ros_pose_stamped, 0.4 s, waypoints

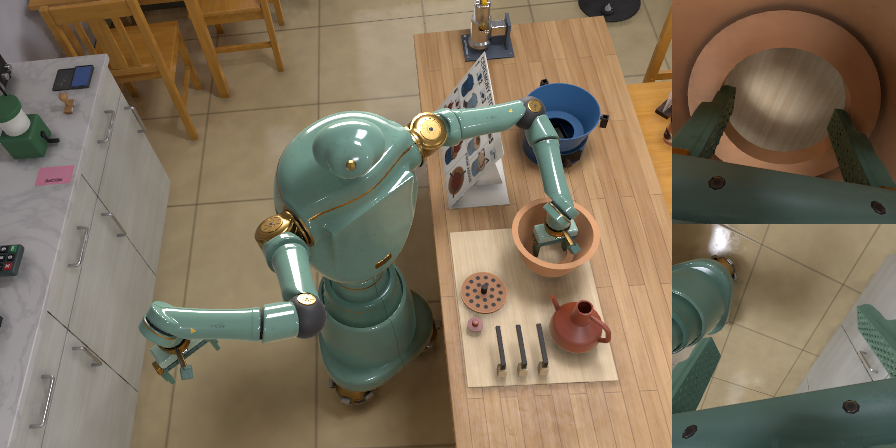R 197 -578 432, -1 0 -100, 0 -100 0, 110. L 416 410 68, 0 1 -100, -48 -88 -1, 75. Base. Camera 935 -537 1821, -49 26 -84, 62 78 -12
right_pose: {position: {x: 0.1968, y: -0.5785, z: 0.4323}, orientation: {x: 1.000, y: 0.000, z: -0.003, w: 0.001}}
right_gripper: {position: 0.1100}
left_pose: {position: {x: 0.4161, y: 0.4105, z: 0.0682}, orientation: {x: -0.969, y: 0.246, z: 0.000, w: 0.004}}
left_gripper: {position: 0.0746}
base: {forward: 0.0000, left: 0.0000, turn_left: 0.000}

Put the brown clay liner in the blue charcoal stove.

right_pose: {position: {x: 0.1953, y: -0.5793, z: 0.4319}, orientation: {x: 1.000, y: 0.000, z: -0.002, w: 0.001}}
left_pose: {position: {x: 0.3876, y: 0.4446, z: 0.1560}, orientation: {x: -0.970, y: 0.245, z: -0.002, w: 0.004}}
left_gripper: {position: 0.1096}
